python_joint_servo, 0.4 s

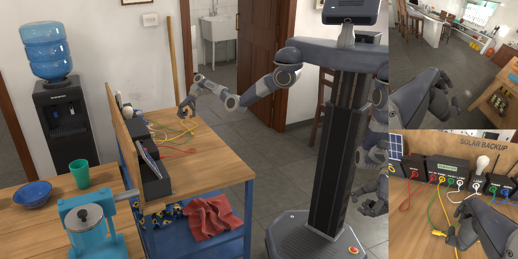R joints 75 56 31 44 21 -101 -50, 271 -692 81, 25 42 -87, 87 -49 2, 12, tips 17 28 106, 17 66 108, 6 43 74, -10 40 66, -21 39 60. L joints 42 -6 -8 127 35 -68 33, 450 269 152, 58 -58 -57, -71 -70 0, 12, tips 17 -28 107, 18 -67 107, 6 -43 74, -10 -40 66, -22 -40 59. Torso joints 564. Base. Camera 1265 475 815, -59 -66 -46, -73 69 -6
right.servo_j([1.306, 0.986, 0.540, 0.776, 0.372, -1.762, -0.871])
right.gripper.move(0.012)
right.move_thumb(0.017, 0.028, 0.106)
right.move_index(0.017, 0.066, 0.108)
right.move_middle(0.006, 0.043, 0.074)
right.move_ring(-0.010, 0.040, 0.066)
right.move_little(-0.021, 0.039, 0.060)
left.servo_j([0.738, -0.113, -0.145, 2.214, 0.604, -1.184, 0.577])
left.gripper.move(0.012)
left.move_thumb(0.017, -0.028, 0.107)
left.move_index(0.018, -0.067, 0.107)
left.move_middle(0.006, -0.043, 0.074)
left.move_ring(-0.010, -0.040, 0.066)
left.move_little(-0.022, -0.040, 0.059)
torso.move(0.564)
base.move(0.000, 0.000, 0.000)

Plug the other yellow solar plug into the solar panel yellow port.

right.servo_j([1.345, 0.994, 0.498, 0.677, 0.352, -1.723, -0.995])
left.servo_j([0.738, -0.112, -0.146, 2.214, 0.603, -1.184, 0.577])
left.gripper.move(0.013)
left.move_index(0.017, -0.067, 0.107)
left.move_little(-0.021, -0.040, 0.058)
base.move(0.000, 0.000, 0.001)
